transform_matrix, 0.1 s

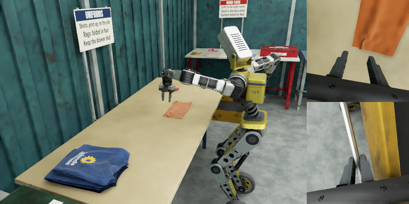R -71 -507 701, 8 18 -98, 100 1 8, 12. L 534 133 951, 8 0 -100, -100 -1 -8, 42. Base. Camera -102 1711 1620, 40 -84 -37, -91 -41 -5
right matrix: -0.022 0.997 0.078 -0.071 0.984 0.008 0.177 -0.507 0.176 0.080 -0.981 0.701; gripper: 0.012
left matrix: 0.009 -0.997 0.083 0.534 -1.000 -0.009 0.003 0.133 -0.003 -0.083 -0.997 0.951; gripper: 0.042
base: 0.000 0.000 0.000

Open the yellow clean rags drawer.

right matrix: -0.023 0.998 0.061 -0.077 0.985 0.012 0.175 -0.508 0.173 0.064 -0.983 0.698; gripper: 0.009
left matrix: 0.009 -0.996 0.083 0.534 -1.000 -0.008 0.005 0.133 -0.004 -0.083 -0.997 0.952
